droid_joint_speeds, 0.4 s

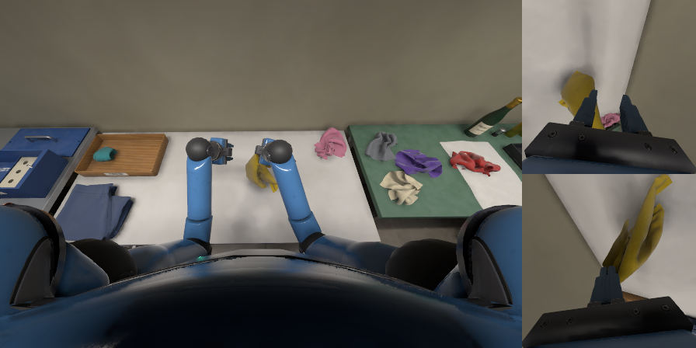R joints -26 11 119 -3 -91 -57, 545 -3 267, 58 23 -78, -81 21 -55, 2. L joints -5 7 124 10 -95 -89, 548 135 264, 56 -23 -79, 80 -7 59, 42. Torso joints 752. Base. Head 0 60. Camera 97 0 861, 50 0 -87, 0 -100 0

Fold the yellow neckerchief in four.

[0.06, 0.10, -0.02, 0.15, -0.07, 0.64, 0.99, 0.19, -0.01, 0.13, 0.12, -0.14, -0.11, 0.43, 0.000, 0.000, 0.000, 0.000, 0.00, 0.00]
